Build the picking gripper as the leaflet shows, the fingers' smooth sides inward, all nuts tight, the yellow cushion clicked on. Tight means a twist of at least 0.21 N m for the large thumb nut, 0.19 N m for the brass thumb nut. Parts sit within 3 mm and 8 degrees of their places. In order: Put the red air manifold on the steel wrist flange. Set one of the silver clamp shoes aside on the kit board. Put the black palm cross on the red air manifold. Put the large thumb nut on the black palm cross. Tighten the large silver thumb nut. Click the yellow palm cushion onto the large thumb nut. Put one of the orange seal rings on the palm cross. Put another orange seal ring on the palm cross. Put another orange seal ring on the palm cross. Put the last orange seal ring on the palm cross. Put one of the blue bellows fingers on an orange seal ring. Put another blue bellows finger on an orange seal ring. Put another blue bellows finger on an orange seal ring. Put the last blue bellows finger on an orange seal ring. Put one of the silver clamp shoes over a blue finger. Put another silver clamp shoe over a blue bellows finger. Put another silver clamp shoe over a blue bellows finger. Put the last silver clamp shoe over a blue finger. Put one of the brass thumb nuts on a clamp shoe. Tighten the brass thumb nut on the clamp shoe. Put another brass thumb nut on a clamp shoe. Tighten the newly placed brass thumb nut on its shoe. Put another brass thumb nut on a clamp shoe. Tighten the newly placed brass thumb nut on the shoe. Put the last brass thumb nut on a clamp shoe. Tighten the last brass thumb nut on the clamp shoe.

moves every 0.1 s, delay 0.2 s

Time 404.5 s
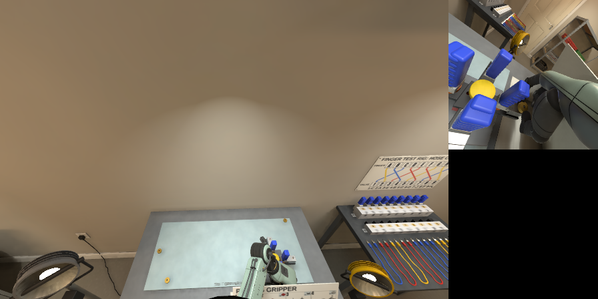C536 R566740309497599487597500475005t513538629i532570631m508554584r487550575e501672243

Rt508506497i495494497
Rt507506497
Rt503499499i498500499
Rt502498499i500503499
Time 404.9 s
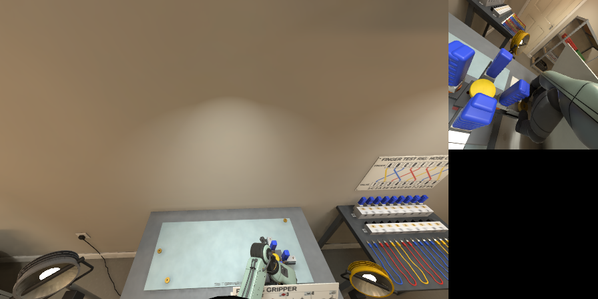C536 R566740309497599487597500475008t520537629i525573632m508554584r487550575e501672243

Rt501497499i501504499
Rt498498500i504503500
Rt492500500i508500500
Rt487502500i511496500
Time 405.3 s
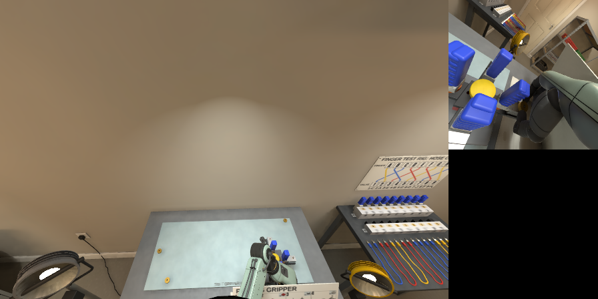C536 R566741309497599487597500475013t522533628i525577631m508554584r487550575e501672243

Rt488504500i510495500
Rt494505500i505494500
Rt501507499i499493498
Rt505509498i495491497
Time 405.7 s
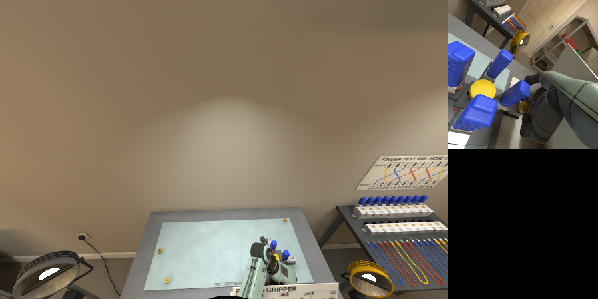C536 R566741309497599487597500475009t509536629i537573631m508554584r487550575e501672243

Rt507507499i495493497
hold
Rt507505499i496495498
Rt507504498i495496497
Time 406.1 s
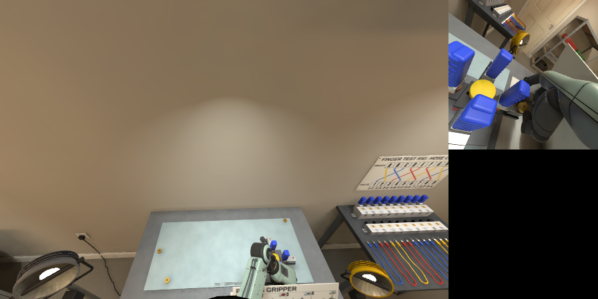C536 R566740309497599487597500475002t511540629i535568630m508554584r487550575e501672243

Rt508504497i494496497
Rt509505497i494496497
Rt509505497i495495497
Rt509506497i496494497
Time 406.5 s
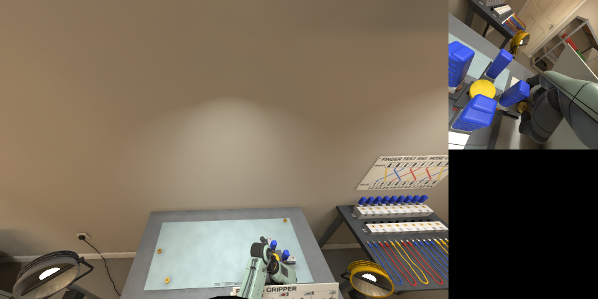C536 R566740309497599487597500475005t514538629i531571631m508554584r487550575e501672243

Rt508506497i497493496
Rt504499500i498500499
Rt502498499i499502499
Rt501497499i500504499
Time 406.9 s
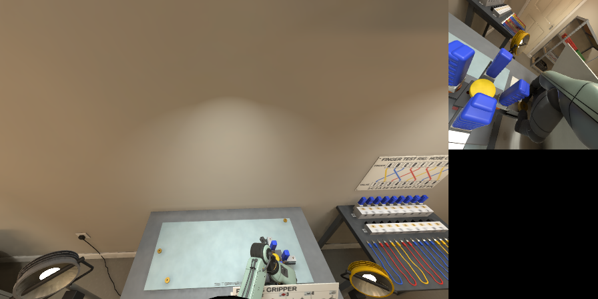C536 R566740309497599487597500475008t521536629i524573631m508554584r487550575e501672243

Rt499498499i502503499
Rt494500500i506501500
Rt489502500i511497500
Rt487503500i511495500
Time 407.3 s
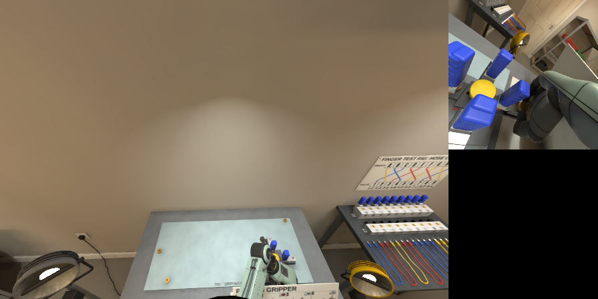C536 R566741309497599487597500475013t522533628i525577630m508554584r487550575e501672243

Rt491504500i506494500
Rt498506500i501494499
Rt504508499i496492498
Rt506509498i495491497
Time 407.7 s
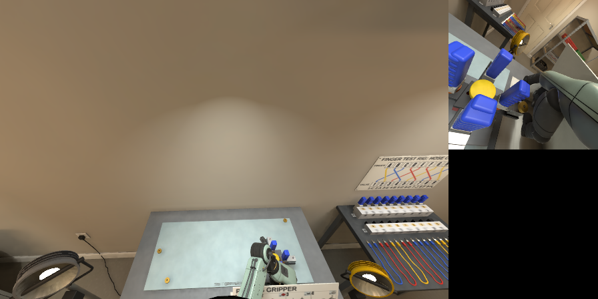C536 R566741309497599487597500475007t508537629i537572631m508554584r487550575e501672243

Rt507506499i496494498
Rt506505499
Rt507504498i495495497
Rt508504498i495496497
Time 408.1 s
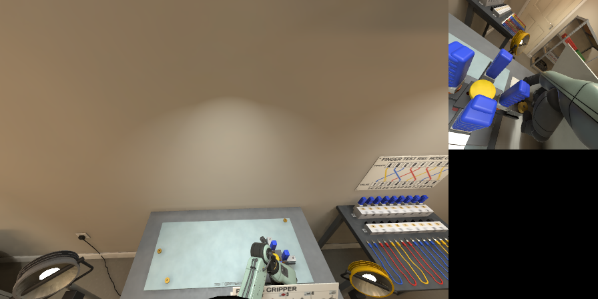C536 R566740309497599487597500475001t511541629i535568631m508554584r487550575e501672243

Rt509504497i494496496
Rt509505497i494495496
Rt509505497i495495497
Rt508506497i496494497
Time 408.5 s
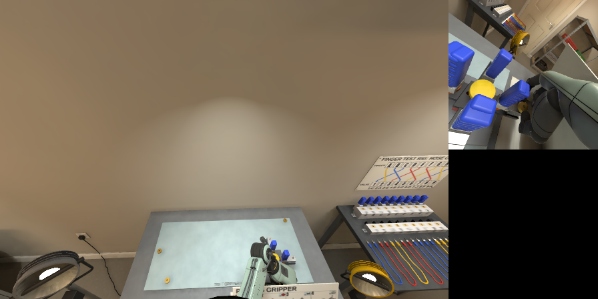C536 R566740309497599487597500475006t515538629i530571631m508554584r487550575e501672243

Rt507506497
Rt503498500i498500500
Rt503497500i500504500
Rt501497499i501504499
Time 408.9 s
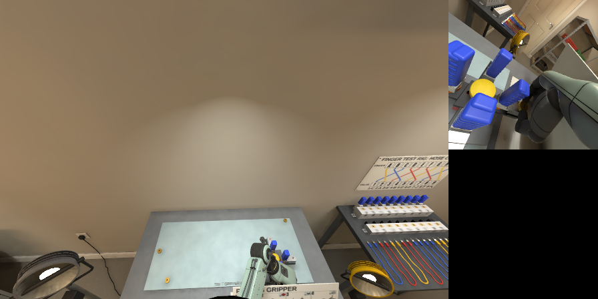C536 R566741309497599487597500475008t521537629i524573631m508554584r487550575e501672243

Rt497499499i505502499
Rt490501500i509499500
Rt487503500i512496500
Rt489504500i509495500
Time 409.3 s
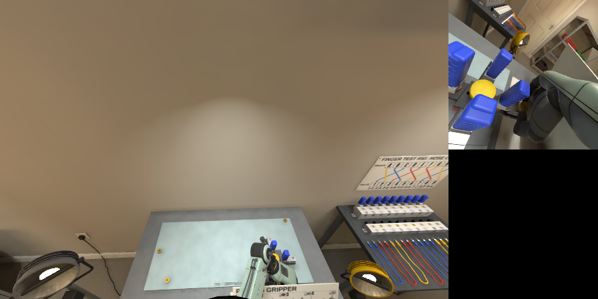C536 R566741309497599487597500475013t520534628i527577631m508554584r487550575e501672243

Rt496505500i503494499
Rt502507499i497492498
Rt506509498i495491497
Rt507506499i496493498
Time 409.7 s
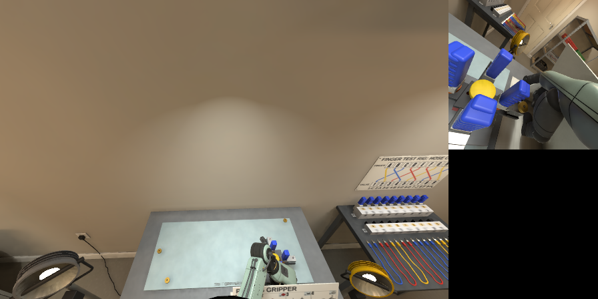C536 R566741309497599487597500475005t508538629i537571630m508554584r487550575e501672243

Ri496495498
Rt506504499i495495498
Rt507504498
Rt509504498i495496497
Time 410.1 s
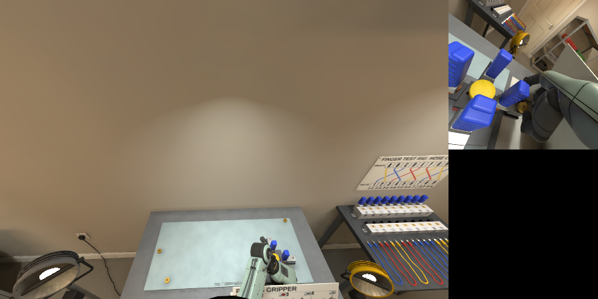C536 R566740309497599487597500475002t511540629i535569631m508554584r487550575e501672243

Rt510504497i495496496
Rt510505497i494495496
Rt510506497i495494497
Ri496494497
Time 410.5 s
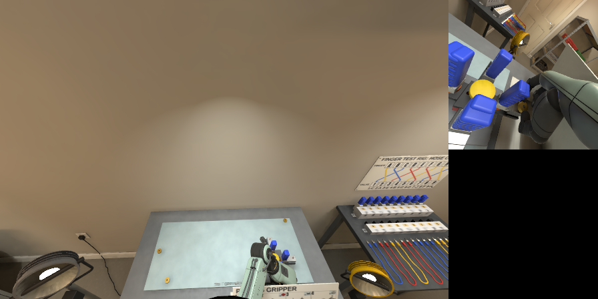C536 R566740309497599487597500475006t515538629i530572631m508554584r487550575e501672243

Rt505498500i497500500
Rt504497500i499503500
Rt504497499i500504499
Rt500498499i503503499
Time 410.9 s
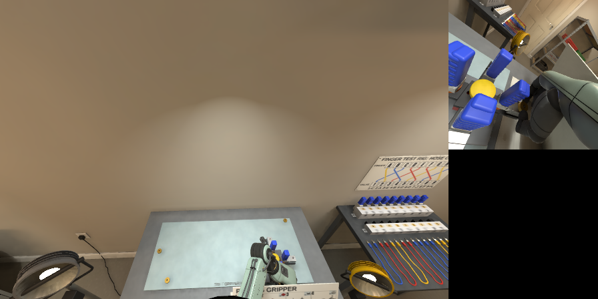C536 R566741309497599487597500476009t520536629i524574631m508554584r487550575e501672243

Rt493500500i507500500
Rt488502500i511497500
Rt488504500i511495500
Rt493505500i506494500
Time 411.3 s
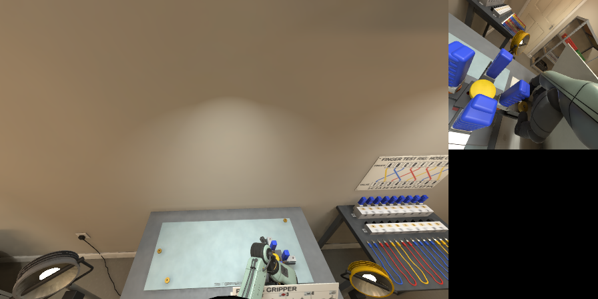C536 R566741309497599487597500475013t517534629i529577631m508554584r487550575e501672243

Rt500507500i500493499
Rt505508499i496491498
Rt506509498i495492497
Rt506506498
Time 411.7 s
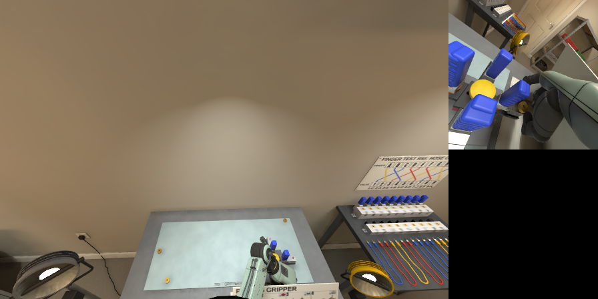C536 R566741309497599487597500475003t509540629i537569631m508554584r487550575e501672243

Rt507505498i495494497
Rt508504498i494495497
Rt509504497i494495496
Rt510505497i494495496
Rt511505497i495495496
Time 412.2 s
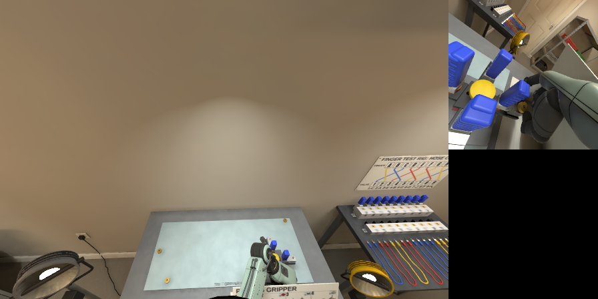C536 R566740309497599487597500475004t511539629i534570631m508554584r487550575e501672243

Rt511505498i495495497
Ri496494497
Rt510506497
Rt505504498i499495498
